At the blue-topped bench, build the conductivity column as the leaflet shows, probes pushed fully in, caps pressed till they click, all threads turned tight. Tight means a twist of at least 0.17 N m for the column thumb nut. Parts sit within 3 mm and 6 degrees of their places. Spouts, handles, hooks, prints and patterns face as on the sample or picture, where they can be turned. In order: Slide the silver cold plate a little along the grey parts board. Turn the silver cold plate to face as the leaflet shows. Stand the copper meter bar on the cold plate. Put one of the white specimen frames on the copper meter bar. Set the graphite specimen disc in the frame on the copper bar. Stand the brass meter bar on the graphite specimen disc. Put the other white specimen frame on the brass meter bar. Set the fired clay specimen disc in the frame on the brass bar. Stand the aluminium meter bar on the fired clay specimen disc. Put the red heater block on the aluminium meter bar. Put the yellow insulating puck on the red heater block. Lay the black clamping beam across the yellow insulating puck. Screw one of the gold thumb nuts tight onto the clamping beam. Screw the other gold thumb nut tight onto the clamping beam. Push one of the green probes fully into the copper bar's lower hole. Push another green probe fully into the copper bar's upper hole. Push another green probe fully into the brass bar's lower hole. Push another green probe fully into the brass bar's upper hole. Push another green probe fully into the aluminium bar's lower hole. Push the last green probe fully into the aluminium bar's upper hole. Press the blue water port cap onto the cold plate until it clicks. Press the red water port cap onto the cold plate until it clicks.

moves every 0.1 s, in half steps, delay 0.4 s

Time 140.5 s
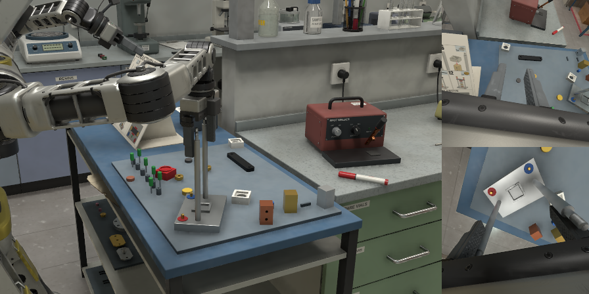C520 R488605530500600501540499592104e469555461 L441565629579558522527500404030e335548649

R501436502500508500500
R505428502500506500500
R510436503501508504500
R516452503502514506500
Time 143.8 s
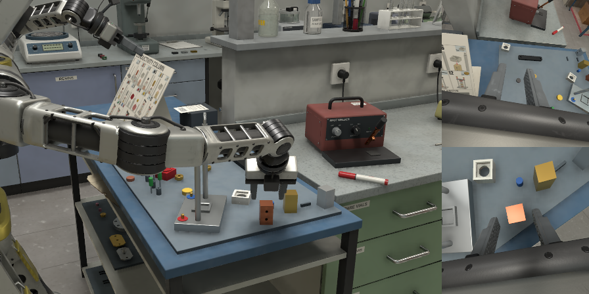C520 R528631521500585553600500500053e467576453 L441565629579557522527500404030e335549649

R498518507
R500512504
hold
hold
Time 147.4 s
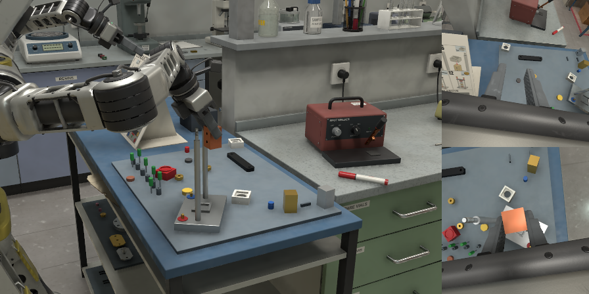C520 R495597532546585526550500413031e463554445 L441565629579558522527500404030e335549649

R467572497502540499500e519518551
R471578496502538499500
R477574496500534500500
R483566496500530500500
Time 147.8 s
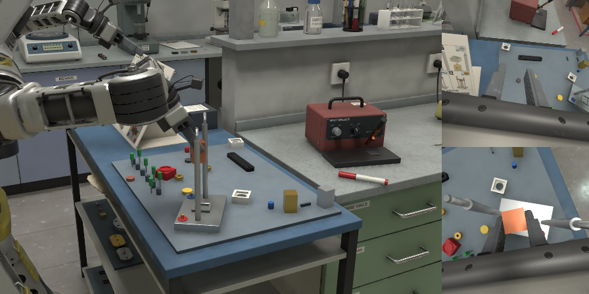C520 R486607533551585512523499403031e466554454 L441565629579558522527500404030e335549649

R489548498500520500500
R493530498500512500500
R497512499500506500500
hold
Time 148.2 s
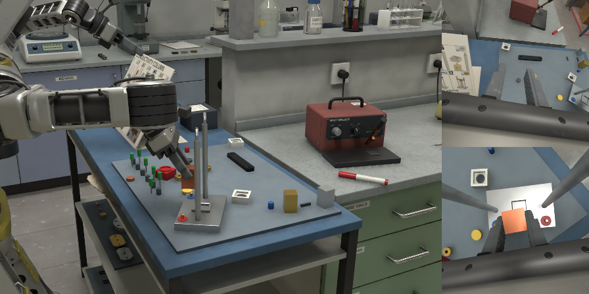C520 R481624532553585498497500400031e470560464 L441565629579558522527500404030e335549649

hold
hold
hold
R506498500
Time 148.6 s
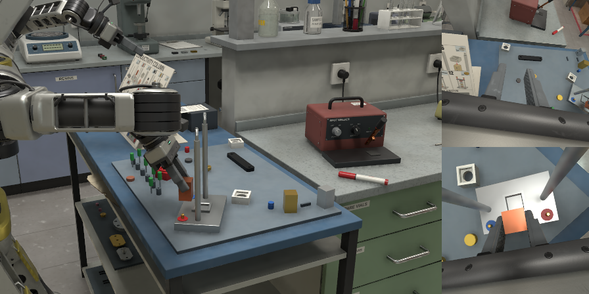C520 R480630532552585494489500401031e471564469 L441565629579558522527500404030e335549649

R516502498
R531506497
R539510496
R535512496
R526516497
R515516499
R504516500e501504502
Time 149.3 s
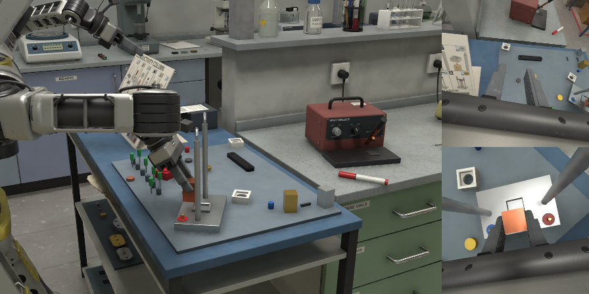C520 R484631531552585494489500401031e471565467 L441565629579558522527500404030e335549649

R498510501e501500508
R498506501
R498502501
hold
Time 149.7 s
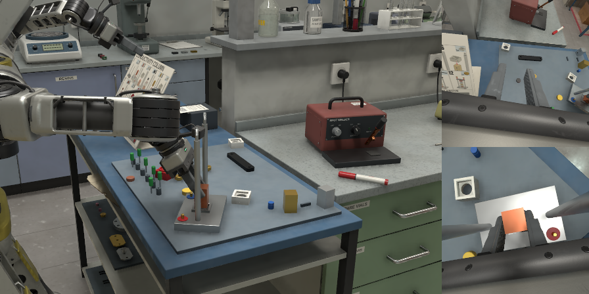C520 R490635531552585494489500401031e471567466 L441565629579558522527500404030e335549649

hold
R500502500500500500510
hold
hold
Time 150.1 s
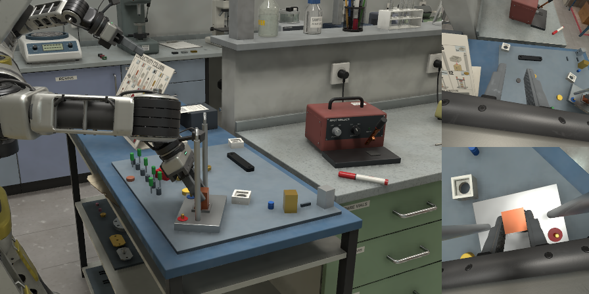C520 R490637531553585494489500401031e471567467 L441565629579558522527500404030e335548649

hold
R497498499
R496492500
R490484502
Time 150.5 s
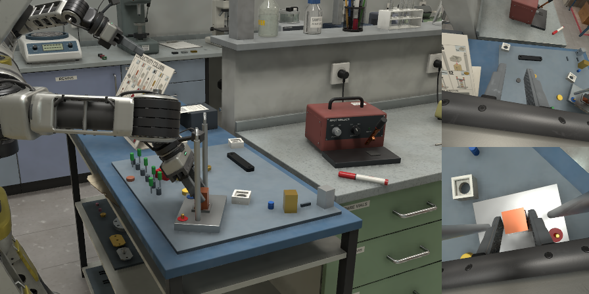C520 R490637531553585494489500401041e471567467 L441565629579558522527500404030e335548649

R477476502
R467466504500498500500
R464452507499492498500
R473436508500484496500
R488420507500478494500e492454479
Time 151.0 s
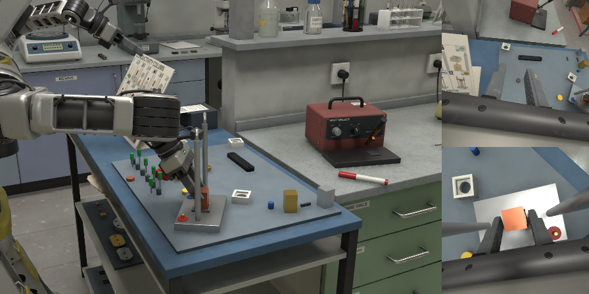C520 R488635531553585494489500401041e471566467 L441565629579557522527500404030e335548649

R502408506501472491500e486450469
R510402505500470489500e483452459
R515402501501468487500
R517406494503468484500
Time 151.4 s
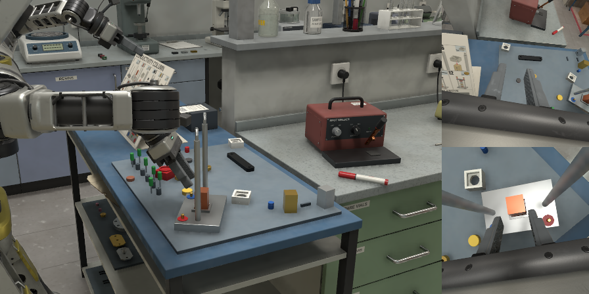C520 R482625532554584497495500400041e471562466 L441565629579557522527500404030e335548649

R523410487503470484500
R525412482504470483500
R527414475507468485500
R528418466507468485500
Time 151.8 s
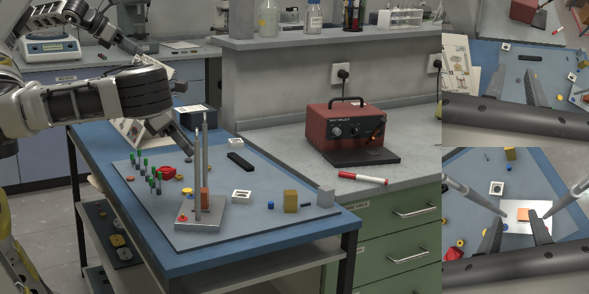C520 R483604533560579511517500401041e467552458 L441565629579557522527500404030e335549649

R527424462507472485500e449510425
R523432466506474487500
R517444472505480490500
R511464479504486494500
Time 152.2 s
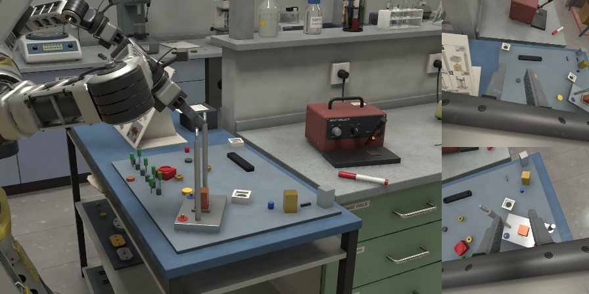C520 R488585529565571528539501408041e460550442 L441565629579557522527500404030e335549649

R507480489503492497500
hold
hold
hold
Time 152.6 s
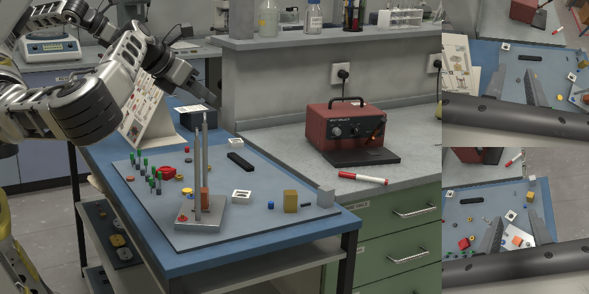C520 R493570522564563543556500417041e451553428 L441565629579557522527500404030e335549649

hold
hold
R500502500
hold
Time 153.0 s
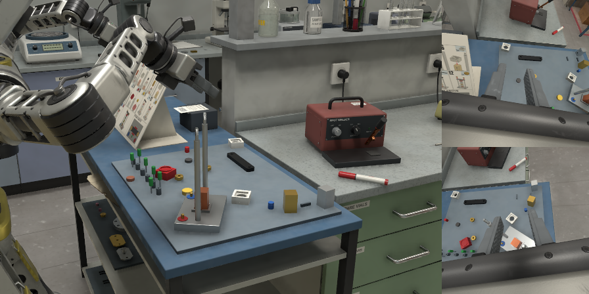C520 R494568520564561547559500419041e449554426 L441565629579557522527500404030e335549649

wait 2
B500500497
B500500487
B500500472
B500500457
R501500497 L501500497 B500500445
L501500497 B500500436
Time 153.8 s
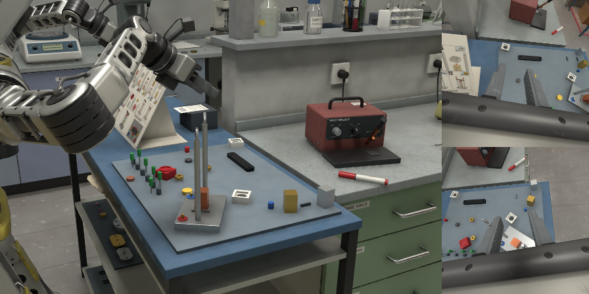C520 R494568519564561546558500419041e449554426 L442565628579557522526500404030e336549649

R499500498 B500500430
L502500499 B500500427
R499500498 B500500428
B500500432
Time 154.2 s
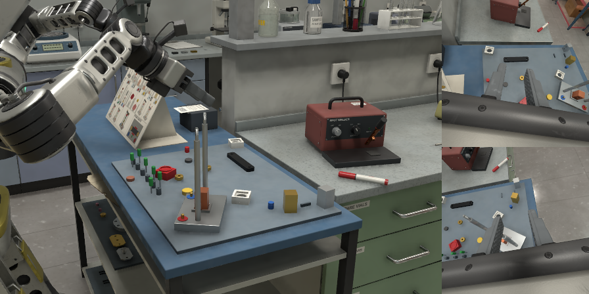C520 R492568501570561537546500411041e437555417 L455565616581558511513500401030e351549651

B500500439
B500500448
R501500502 B500500461
L499500503 B500500475
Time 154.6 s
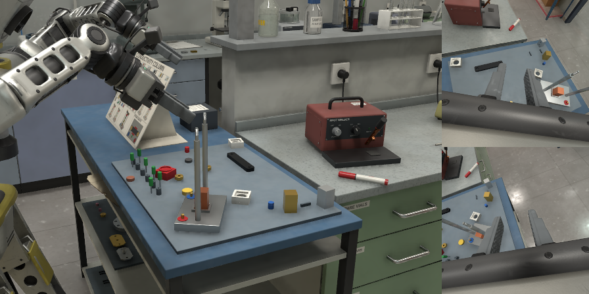C520 R484568473576561521526500404041e412555403 L474565594581558493491500400030e379548651

R501500504 B500500490
R501500504 L499500503
hold
hold
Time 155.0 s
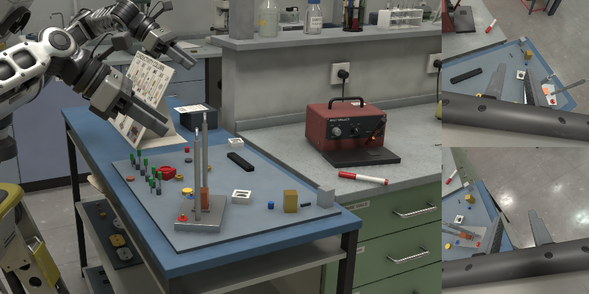C520 R476568457578561510513500401041e392555396 L482565577580558482477500403030e399548647

hold
L505508507501496502500
L513520517502492506500
L523538534502486512500
